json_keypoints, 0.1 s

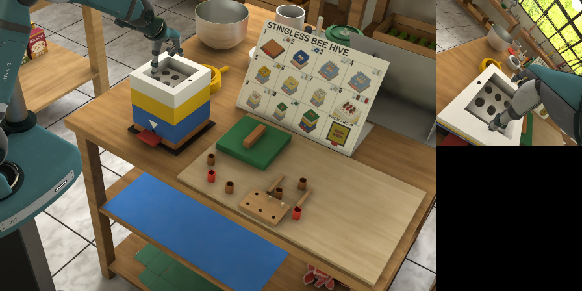R 75 597 245, 1 2 -100, 4 100 2, 72, tips 15 -12 123, 16 106 124, 6 44 74. Base. Camera 904 -393 1053, -41 63 -66, 82 57 4
{"arm": {"points": [74.4, 595.1, 365.3, 73.7, 551.5, 244.5, 77.3, 643.2, 246.2], "thumb": [15.0, -12.1, 122.8], "index": [15.5, 105.7, 123.6], "middle": [6.3, 43.6, 74.4]}, "base": [0.0, 0.0, 0.000]}

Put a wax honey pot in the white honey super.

{"arm": {"points": [85.4, 591.6, 366.6, 84.3, 559.3, 246.0, 88.6, 628.2, 247.3], "thumb": [15.0, 4.9, 124.8], "index": [15.5, 88.2, 125.6], "middle": [6.7, 44.0, 74.2]}}
